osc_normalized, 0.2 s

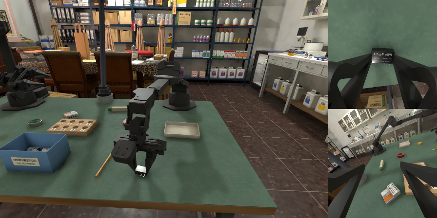R 281 -163 201, -21 96 -17, 94 15 -31, 66. L 635 286 15, 8 -1 -100, 31 95 2, 36. Camera 1029 337 389, -92 4 -40, 4 100 1

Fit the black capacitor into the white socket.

[0.001, 0.020, 0.002, -0.029, -0.080, 0.064, -1.00, -0.010, -0.005, 0.006, -0.006, 0.014, 0.011, 0.22]
